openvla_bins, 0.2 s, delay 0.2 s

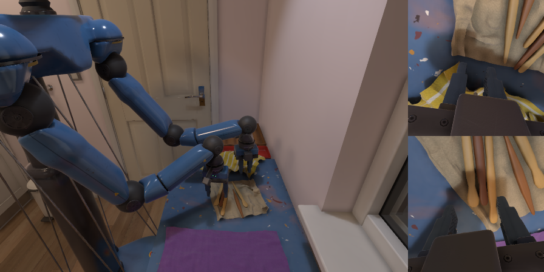R 54 230 867, 10 87 47, 98 1 -22, 60. L 185 151 964, 5 88 48, -100 8 -5, 27. Base. Camera 1504, -5 -87 -48

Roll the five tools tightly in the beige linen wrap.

135 139 117 128 130 132 154 116 138 124 128 121 124 74 128 128 128
